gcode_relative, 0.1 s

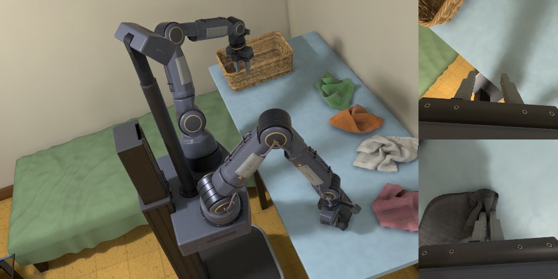R 421 -300 820, 7 6 -100, -72 -69 -9, 6. L 355 429 1039, 0 -1 -100, 65 -76 0, 44. Base. Camera 40 -1160 2201, 4 73 -68, 94 -25 -22

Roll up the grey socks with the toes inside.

T1 G91 G1 X0.4 Y0.9 Z1.9 A-0.2 B0.6 C-0.1 S5.0
